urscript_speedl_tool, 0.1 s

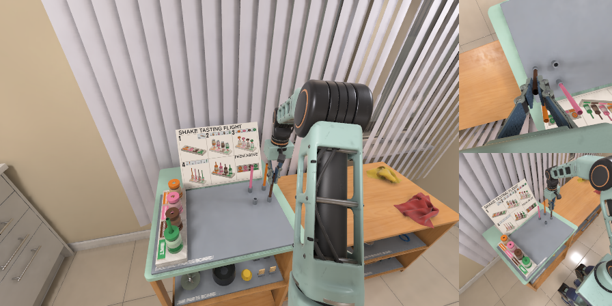R 185 549 605, 0 100 0, -99 0 -16, 10. Base. Camera 698, 0 57 82, 100 0 0

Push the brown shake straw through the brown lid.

speedl(in_tool([-0.003, -0.001, -0.130, 0.00, 0.00, 0.00]), a=5)
rq_move(254)
set_base([0.000, 0.000, 0.00])
